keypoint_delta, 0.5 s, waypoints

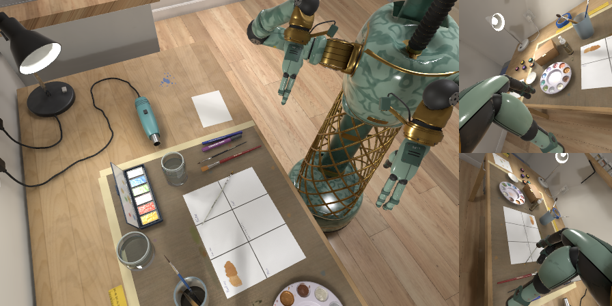R 162 576 579, 0 100 0, -36 0 -93, 71, tips 13 -10 103, 15 89 104, 3 57 97. L 336 569 297, 0 100 0, 36 0 93, 81, tips 13 10 103, 18 -89 104, 3 -89 105. Camera 1571, 1 84 55, 100 -2 0

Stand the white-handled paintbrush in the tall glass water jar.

R500500500496500490504500510t500500500i497500500m502480466 L500500500500500500500500500
